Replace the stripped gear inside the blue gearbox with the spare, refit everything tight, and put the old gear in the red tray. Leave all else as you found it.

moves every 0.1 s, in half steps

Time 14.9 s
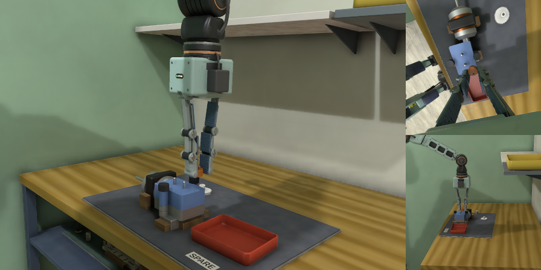C511 R498543401500600500575500567021e452437337

R590530511
R594538513
R593540514
R591542513
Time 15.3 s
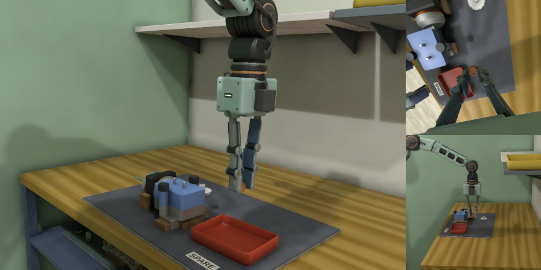C511 R521551405499600499575501567021e464447346

R590544511
R584546511
R576546511
R555540508
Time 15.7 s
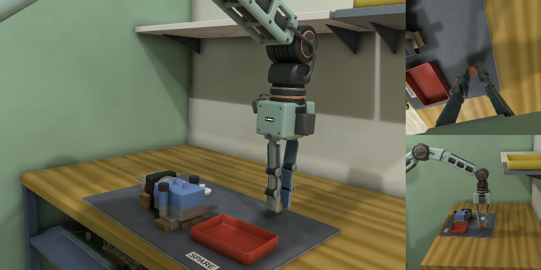C511 R538561407499600499575501567021e477460352

R535532506
R517520504
R506514500
R500508500
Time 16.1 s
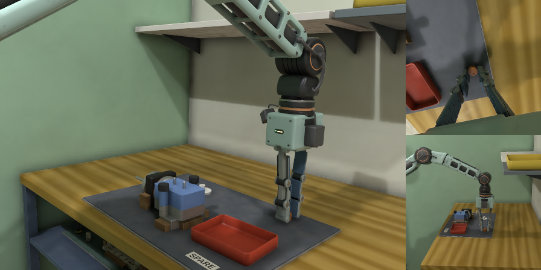C511 R542565408500600500575500567021e480465353

hold
hold
R499504498500500500510
R499504498500500500508
hold
